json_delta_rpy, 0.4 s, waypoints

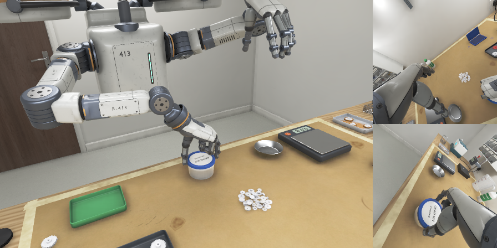R 386 88 53, 0 -1 -100, 17 99 -1, 55, tips 16 -3 124, 15 90 123, 6 45 63, -10 43 56, -22 42 51. L 435 234 344, 0 0 -100, -100 0 0, 96, tips 15 12 123, 21 -106 124, 4 -106 125, -13 -107 122, -28 -104 102. Camera 926 -177 444, -84 35 -42, 41 91 -6

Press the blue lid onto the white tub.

{"right": {"position": {"x": 0.4, "y": -0.1, "z": -12.7}, "grip": 0.42, "thumb": {"thumb_x": 1.4, "thumb_y": 36.8, "thumb_z": -1.6}, "index": {"index_x": 3.0, "index_y": -33.8, "index_z": -5.7}, "middle": {"middle_x": 0.0, "middle_y": 0.1, "middle_z": 0.0}, "ring": {"ring_x": -0.1, "ring_y": 0.3, "ring_z": -0.2}, "little": {"little_x": 0.5, "little_y": -0.4, "little_z": 0.4}}}
